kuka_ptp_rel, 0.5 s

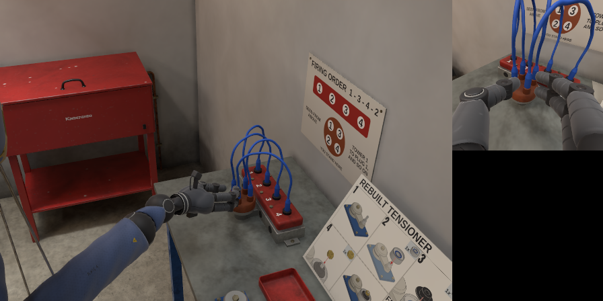R joints -2 49 -35 118 10 -24 126, 719 -231 1000, 89 34 -31, 38 -92 6, 26, tips 0 -25 177, 15 23 178, -15 24 178. Torso joints 935. Base. Camera 231 -1244 1865, 36 76 -54, 90 -43 1

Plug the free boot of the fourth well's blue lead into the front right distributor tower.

PTP_REL {A1 -7.41, A2 9.19, A3 3.49, A4 11.09, A5 3.94, A6 -3.07, A7 2.64}
GRIP(50.0)
SET_thumb({thumb_x 0.0, thumb_y -10.4, thumb_z 0.0})
SET_index({index_x 0.0, index_y 10.4, index_z 0.0})
SET_middle({middle_x 0.0, middle_y 10.0, middle_z 0.0})
